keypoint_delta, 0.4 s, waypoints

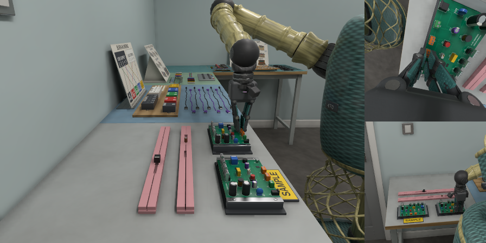R 190 283 794, 0 100 0, -100 0 1, 8. Camera 327, 0 32 95, 100 1 0

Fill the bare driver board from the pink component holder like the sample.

R500501499515501501485501501
